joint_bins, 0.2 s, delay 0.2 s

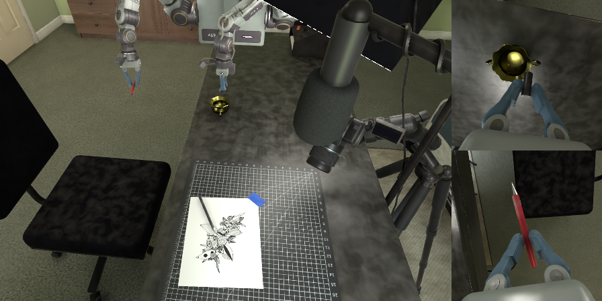R joints 164 29 -25 123 4 -14 -47, 353 -380 126, 34 6 -94, 17 -98 0, 9. L joints 135 -8 54 107 36 -31 -70, 309 -10 111, 0 0 -100, -99 11 0, 13. Torso joints 472. Base. Camera 1372 100 770, -71 -7 -70, -10 100 0

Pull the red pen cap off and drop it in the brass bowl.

128 128 128 127 128 128 128 0 128 128 128 127 128 128 128 0 128 139 123 128
